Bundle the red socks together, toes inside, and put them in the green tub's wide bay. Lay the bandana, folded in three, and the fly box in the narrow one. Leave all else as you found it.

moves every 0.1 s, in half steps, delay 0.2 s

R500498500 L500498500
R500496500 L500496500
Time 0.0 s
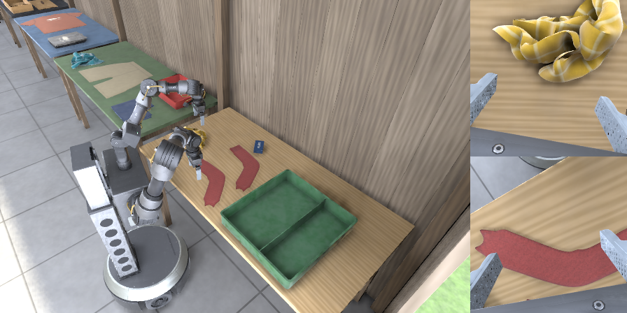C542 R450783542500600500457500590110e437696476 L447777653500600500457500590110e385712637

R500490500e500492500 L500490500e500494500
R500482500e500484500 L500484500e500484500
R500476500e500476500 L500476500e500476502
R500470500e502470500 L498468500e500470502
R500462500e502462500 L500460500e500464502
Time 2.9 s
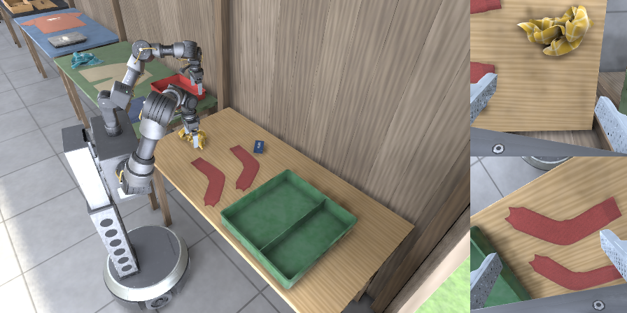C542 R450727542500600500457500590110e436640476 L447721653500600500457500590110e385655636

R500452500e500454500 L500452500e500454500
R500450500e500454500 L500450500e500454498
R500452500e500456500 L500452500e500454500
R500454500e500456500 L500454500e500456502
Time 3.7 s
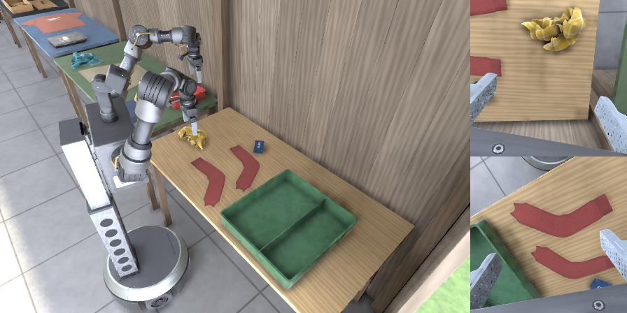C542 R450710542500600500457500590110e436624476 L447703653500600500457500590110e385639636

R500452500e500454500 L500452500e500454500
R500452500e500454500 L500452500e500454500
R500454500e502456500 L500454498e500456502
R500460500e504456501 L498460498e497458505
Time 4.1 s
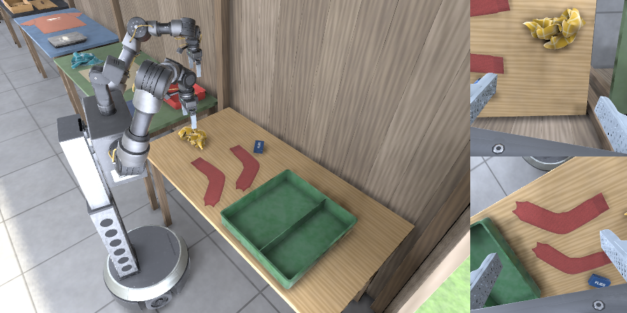C542 R450700542500600500457500590110e436613476 L447693653500600500457500590110e385628636

R500468500e505460503 L498468500e495462511
R500474500e504470501 L500476502e498472508
R500482500e502482500 L500484502e500484502
L500490500
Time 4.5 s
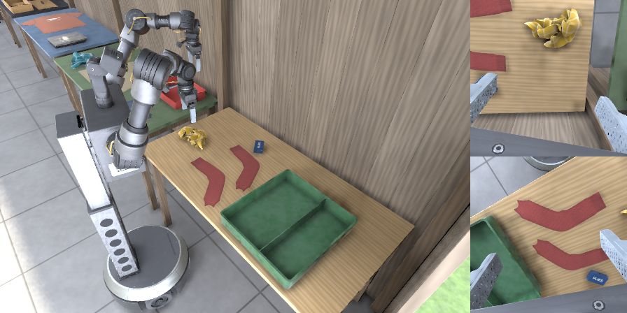C542 R450693542500600500457500590110e437606476 L447687653500600500457500590110e385622637

hold
hold
hold
hold
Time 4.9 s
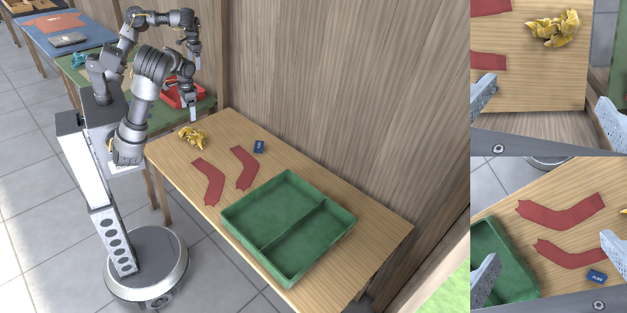C542 R450691542500600500457500590110e437604476 L447685653500600500457500590110e385620637

hold
L500498500 B508500508
B523500521
L505500505 B537501533
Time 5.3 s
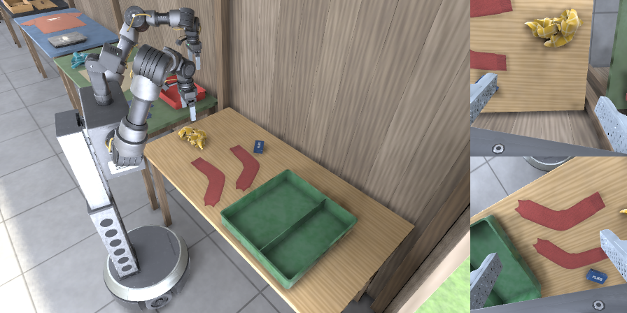C542 R450691542500600500457500590110e437604476 L447685653500600500457500590110e385620637

L511506513 B542501538
R513502514 B538501534
B524501522
hold
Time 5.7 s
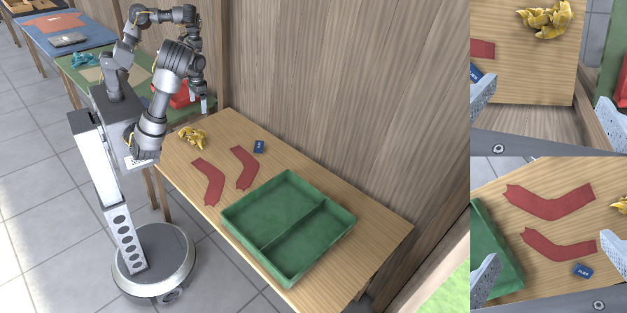C542 R462691558500600500449500586110e452604489 L448685669500600500449500586110e387619645

L478484478
hold
R481494481
hold
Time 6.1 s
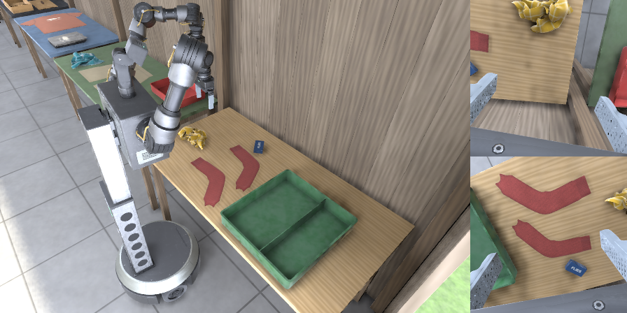C542 R464691563500600500446500584110e459604495 L447685673500600500447500585110e386619650

hold
hold
L510504508
hold
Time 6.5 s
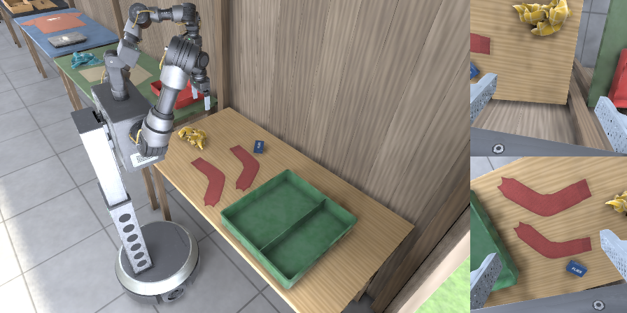C542 R464691562500600500446500584110e459604496 L447685673500600500447500585110e387620649

hold
hold
E505507
E519528
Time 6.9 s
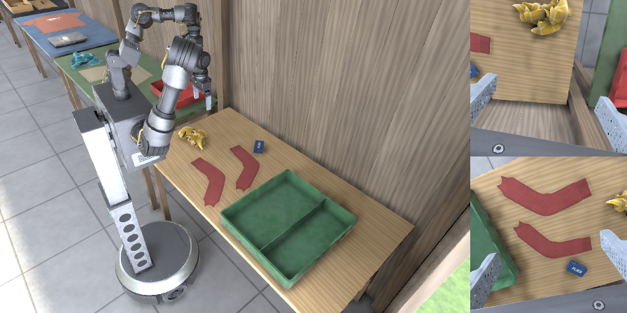C542 R463691562500600500447500584110e459604496 L447684672500600501447500585110e388620649

E537555
R500498500 E549574
E548571
E532548
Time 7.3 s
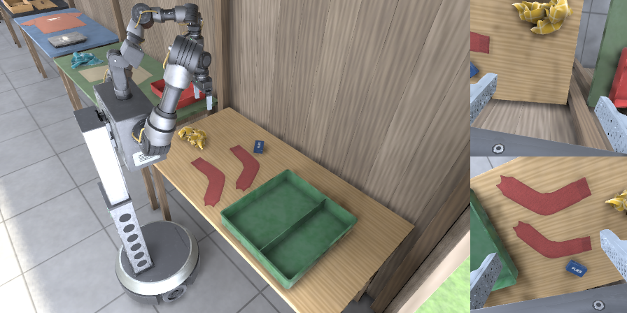C542 R465692563500600500446500584110e459604496 L448685673500600500447500585110e388620649

hold
hold
hold
hold
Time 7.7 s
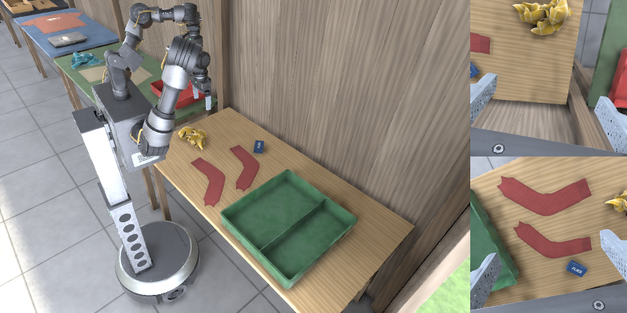C542 R464691562500600500446500584110e459604496 L447684672500600500447500585110e388620649

hold
hold
R510520495500530500460e543520504 L513522487500524500460
R524544492500562500460e578542507 L530548479499546502460e513512506
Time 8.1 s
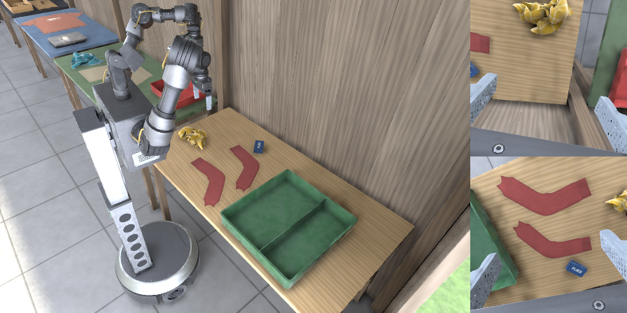C542 R464691562500600500446500584110e459604496 L447685673500600500447500585110e388620649

R535560489499578502460e584548509 L542566472499560502460e522516507
R538560489500580500460e561538508 L546564473499560502460
R534558488500578500470e547532509 L541560469500560500460
R526556488500578500500e542532508 L534558469500560500500e532532513
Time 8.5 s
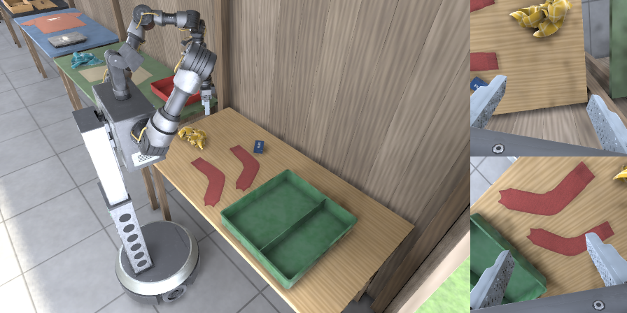C542 R469700561499600500484500599073e471610497 L453694669499600500475500597083e390622650

R525556490500580500500e541532507 L531558470500560500500e537540517
R528556490501580498500 L534562472500560500500e540542516
R533558490500580500500 L539562473502560501500e541540507
R535558489500580500500 L540562471501560503500e543536499
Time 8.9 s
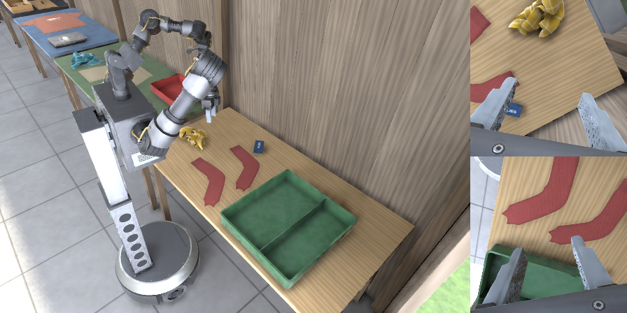C542 R475713559500600500544500590051e482618499 L461708662498600501521500598062e399629653

R533558490500580500500 L538560470501560503500e545538496
R529556488501578498500 L536560471502560501500e545540496
R526556488501578498500 L534560472502560501500e545546496
R528554490500578500500 L536560471503558502500e547542490
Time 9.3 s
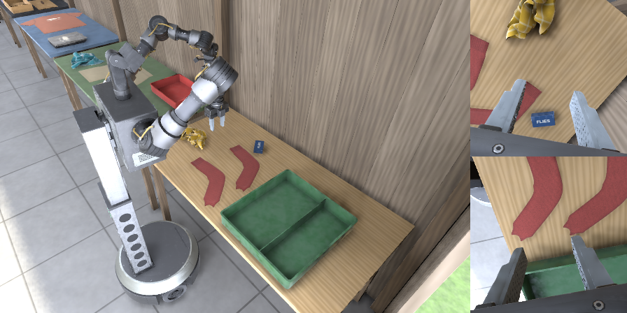C542 R481724557499600500581500559051e487624500 L468720657497600502555500583051e406635652

R530556491500578500500 L537562472503558502500e545540486
R533556490500578500500 L540562471504560500500e543542485
R531558489500580500500e546564499 L537562472504560500500e542546486
R530556491500580500500e547568497 L536560471504560500500e540548485
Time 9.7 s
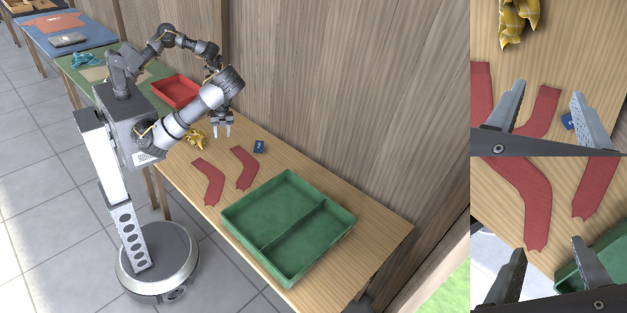C542 R487736555500600500600500509051e494632501 L475732651497600506584500554051e415644650

R530556491500578500500 L537560472504560500500e539544480
R530556491498578499500 L537562472507560500500e537546479
R530556491499578497500 L536560473507560500500e535546479
R530556491501580498500e535568489 L536560471506560499500e532550483
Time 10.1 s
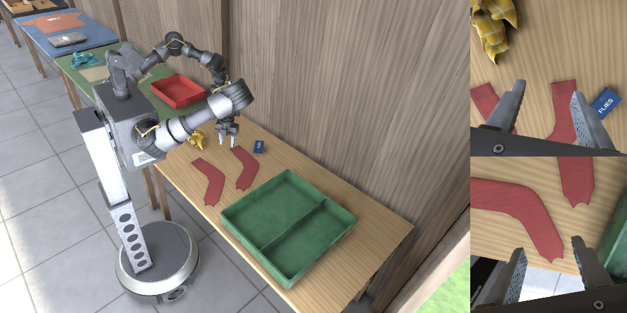C542 R494749552499600500586501449051e504646501 L484747645499599511600499510051e426655645

R531558489500580500500e534576484 L537560472506560499500e530552483
R531558489500578500500e526566488 L537560472507558497500e528548482
R531556489500578500500e519554493 L537560472508558495500e523550486
R530556491500580500500e517550492 L536562471506560494500e520548487
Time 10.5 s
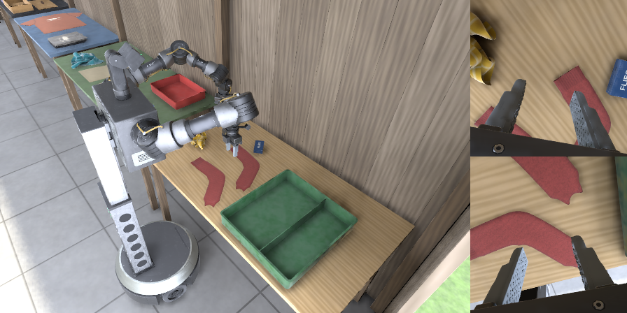C542 R499760551499600500553500415051e509657499 L490758640504599513597500474051e430663643

R530556491500578500500 L534560472506560494500e519552489
R530556491498578499500 L536560473506560494500e515552491
R530556491501578498500 L537560472507560493500
R527554491501574498500 L535558475506556494500
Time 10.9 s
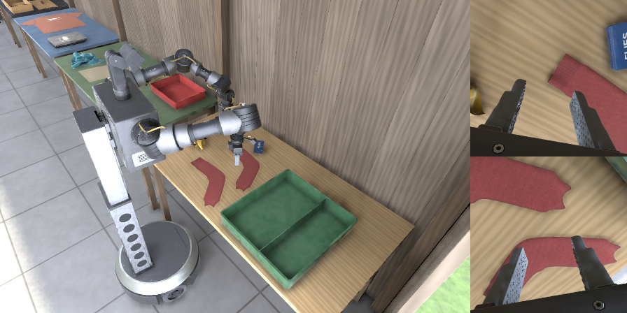C542 R505772549499600500500500400051e513667498 L497771634513598514578499437051e435673639

R517534492500548500500 L524536482505536496500
R507510497500520500500 L510512492
L498498499501502498500
hold
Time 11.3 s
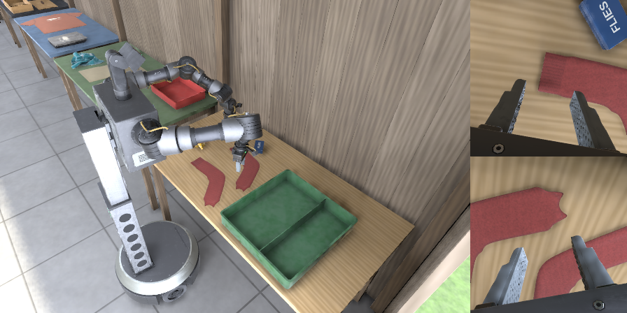C542 R510781547499600500459500409051e515677496 L504780629520597513554500416051e438681636

L499496502
hold
hold
R503498499
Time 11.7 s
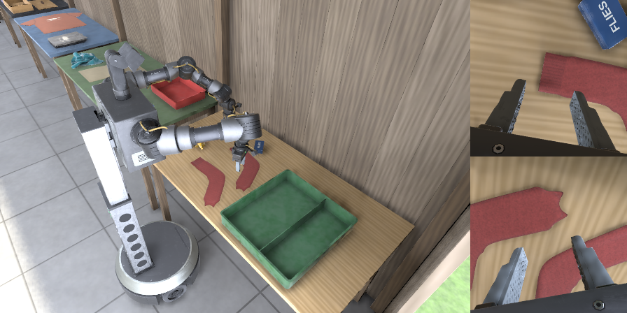C542 R510780547500600500459500409051e515677496 L503780630520597513554500416051e438681636

hold
hold
hold
hold
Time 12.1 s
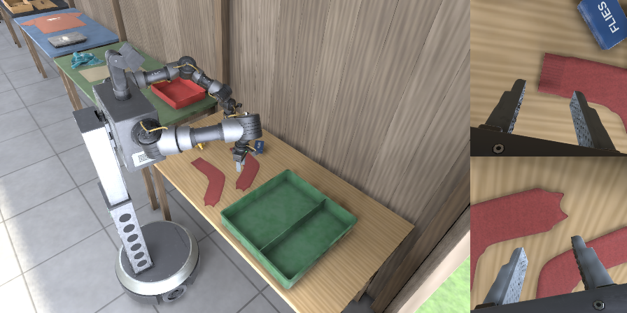C542 R510780547500600500459500409051e515677496 L503780630520597513554500416051e438681636

R504540498 L503540495e503546502
R508582495500498500500e508576503 L507584493e508588491
R509606494 L507610493
R512604496500498500500 L512604493e503598473
